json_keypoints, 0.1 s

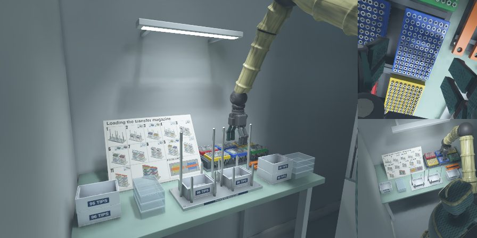R 653 -570 115, 0 -1 -100, -91 42 0, 85. Base. Camera 216 389 423, 65 -74 -18, -75 -66 0
{"arm": {"points": [653.3, -568.8, 234.5, 700.4, -592.3, 114.7, 605.5, -548.5, 114.4]}, "base": [0.0, 0.0, 0.000]}

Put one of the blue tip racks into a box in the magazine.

{"arm": {"points": [653.6, -568.7, 232.2, 700.8, -592.2, 112.4, 605.9, -548.4, 112.0]}}
